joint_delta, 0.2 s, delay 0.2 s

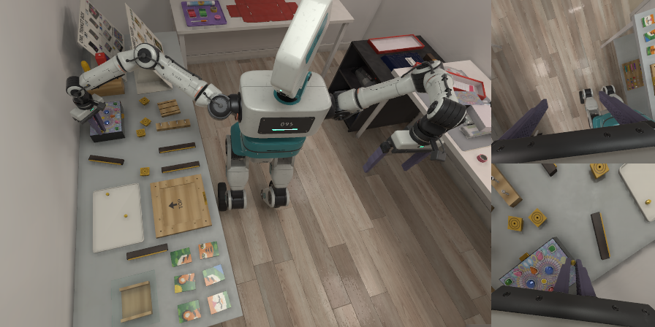R joints 55 130 -103 63 -48 67 -133, -58 -769 92, 1 0 -100, 81 -59 1, 13. L joints -18 140 49 88 139 -106 35, 379 276 425, 0 0 -100, 0 -100 0, 128. Torso joints 308. Base. Camera 756 -298 1121, -50 14 -85, 11 99 10

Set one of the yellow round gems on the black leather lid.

R527494473449502514455497 L500501500500500500500500 B500500500
